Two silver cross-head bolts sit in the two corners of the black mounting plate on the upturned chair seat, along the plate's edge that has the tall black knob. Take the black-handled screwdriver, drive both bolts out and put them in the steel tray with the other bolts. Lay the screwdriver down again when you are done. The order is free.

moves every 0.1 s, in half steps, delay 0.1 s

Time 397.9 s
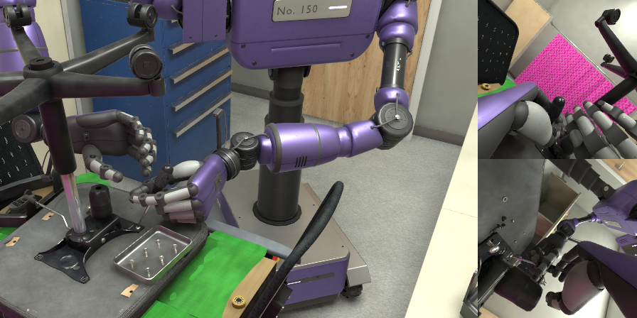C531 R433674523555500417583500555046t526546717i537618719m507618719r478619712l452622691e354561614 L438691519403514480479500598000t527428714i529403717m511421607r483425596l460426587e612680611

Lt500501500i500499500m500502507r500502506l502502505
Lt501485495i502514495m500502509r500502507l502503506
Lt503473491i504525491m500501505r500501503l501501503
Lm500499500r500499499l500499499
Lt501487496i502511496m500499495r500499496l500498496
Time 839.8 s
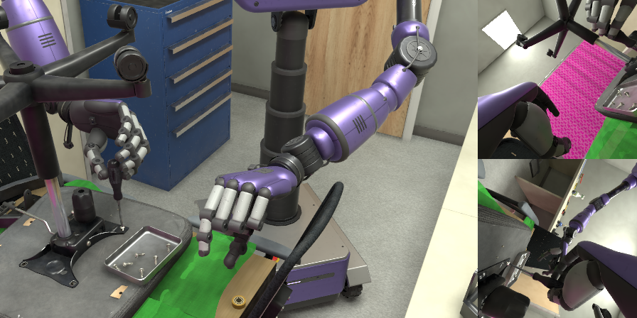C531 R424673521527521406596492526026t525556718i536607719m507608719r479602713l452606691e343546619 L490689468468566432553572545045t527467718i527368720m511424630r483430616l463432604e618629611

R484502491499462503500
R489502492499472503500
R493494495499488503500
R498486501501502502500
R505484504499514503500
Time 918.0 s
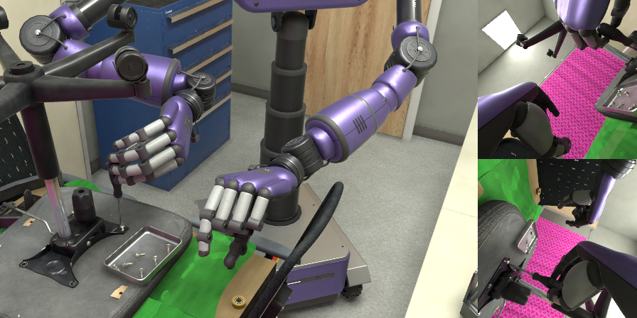C531 R427671519415524453547495412026t526555718i537607719m507608719r479602713l452606691e360623614 L490689467468566432553572545045t527467718i527368720m511424630r483430616l463432604e618629611

hold
R501498502
hold
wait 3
R502498504
R505500504
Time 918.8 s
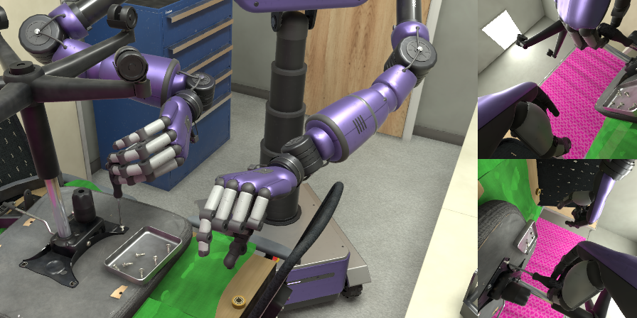C531 R427671519415524453547494412026t526555718i537607719m507608719r479602713l452606691e360622614 L490689467468566432553572545045t527467718i527368720m511424630r483430616l463432604e618629611

R502504504
R499506503
R499504503
hold
hold
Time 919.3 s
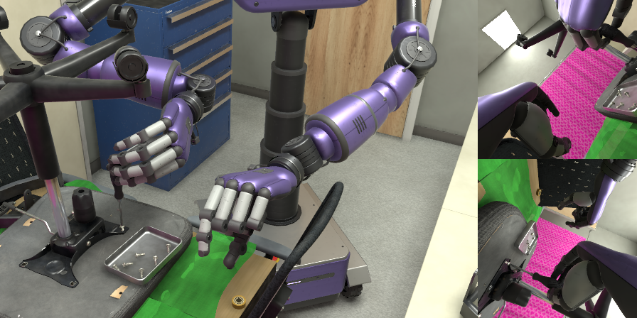C531 R428672519415524453547494412026t526555718i537607719m507608719r479602713l452606691e360623614 L490689467468566432553572545045t527467718i527368720m511424630r483430616l463432604e618629611

hold
R496502505500488500500
R493504508500474500500
R489504513500464500500
R487502514500460500500
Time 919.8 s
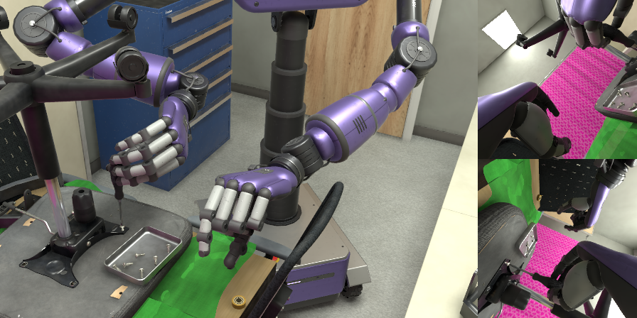C531 R428672520424523440561494421026t526555718i537606719m507608719r479602713l452606691e352611617 L490689468468566432553572545045t527467718i527368720m511424630r483430616l463432604e618629611

R486502512502458499500
R484502508502456499500
R482502509502456499500t506528492
R481502508502456499500
R480502506502454499500
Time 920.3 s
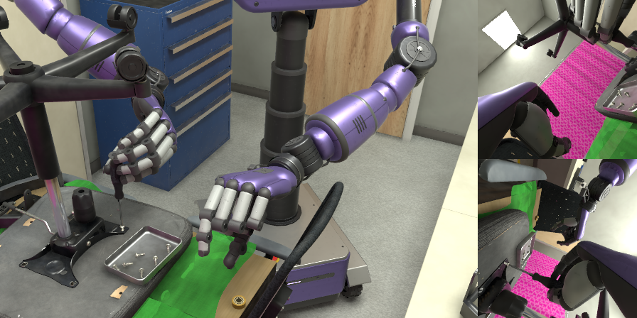C531 R427672520455523414587493452026t526555718i537606719m507608719r479602713l452606691e341573621 L490689467468566432553572545045t527467718i527368720m511424630r483430616l463432604e618629611

R480500504503452501500
R477502503503450501500
R476502502503452501500
R475502500503452501500e510448490
R478502498501454502500
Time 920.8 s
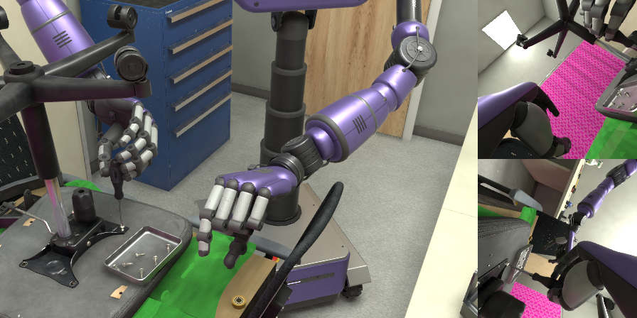C531 R426672521500524403600493498026t526555718i537606719m507608719r479602713l452606691e343546620 L490689468468566432553572545045t527467718i527368720m511424630r483430616l463432604e618629611

R481502494501454502500
R481502494501456502500
R482502492501458502500
R485502492501462502500
R490502494501472502500
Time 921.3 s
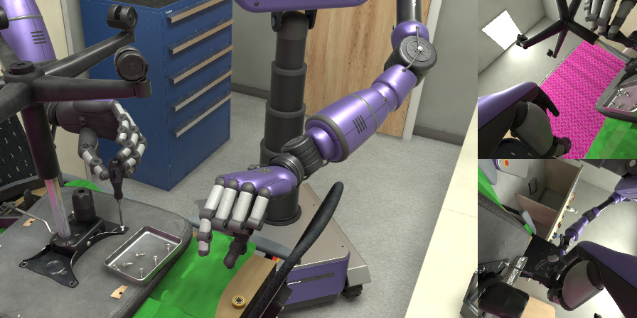C531 R424672520542524412591494541026t526555718i537606719m507608719r479602713l452606691e344544618 L490689468468566432553572545045t527467718i527368720m511424630r483430616l463432604e618629611

R494494497501486502500
R498486501498502501500
R504484503498514501500
R509486504500524500500
R513492507500536500500
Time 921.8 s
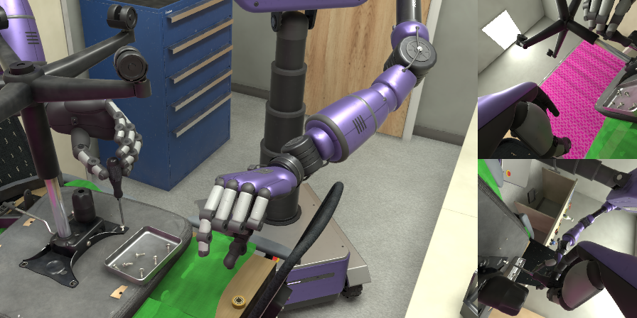C531 R424670519540525412592494540026t527555718i537607719m507607718r479602713l452606691e345541618 L490689467468566432553572545045t527467718i527368720m511424630r483430616l463432604e618629611

R515496510499544498500
R516496512499548498500
R516496512500546500500
R518498508500544500500
R519496506499544498500
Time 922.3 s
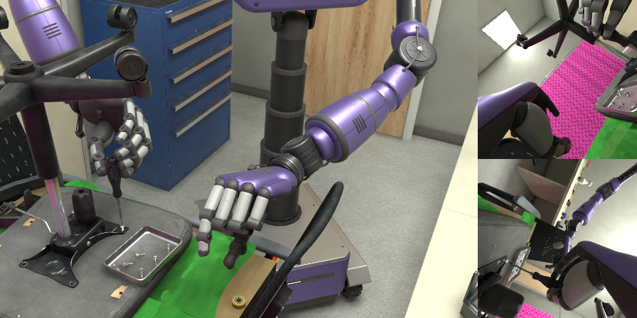C531 R425670519497525403600495495026t527555718i537607719m507607718r479602713l452606691e343543621 L490689467468566432553572545045t527467718i527368720m511424630r483430616l463432604e618629611

R519496506499546498500
R518498504499546498500
R519498501499544498500
R516498500499540498500
R515496499497540499500
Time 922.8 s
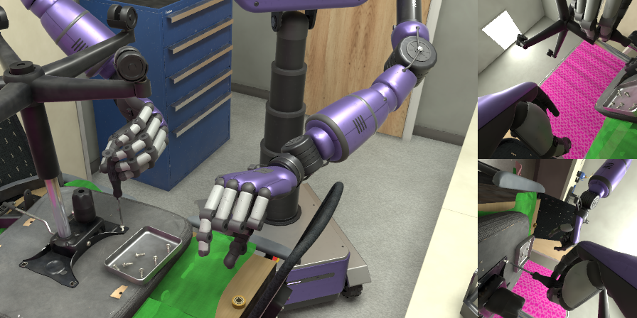C531 R426670520455525414588495452026t528555718i537607719m507607718r479602713l452606691e341567621 L490689467468566432553572545045t527467718i527368720m511424630r483430616l463432604e618629611

R514496497497540499500
R513496495497540499500t503528491i498481493m501493497
R511496494496538500500
R511498494496538500500
R511498494497538499500
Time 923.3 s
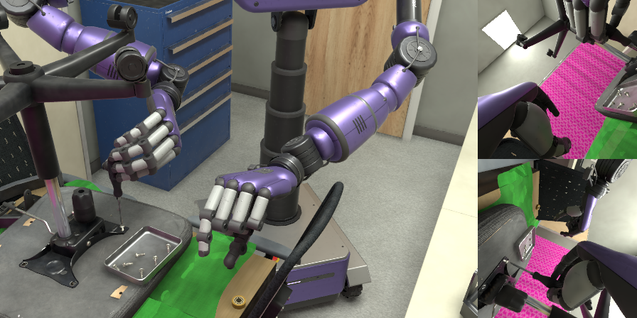C531 R427670520426525437564495423026t527555718i536607719m508607718r479602713l452606691e349604618 L490689467468566432553572545045t527467718i527368720m511424630r483430616l463432604e618629611

R510500493498538501500
R509502495498528501500
R504502500
R499500503
hold
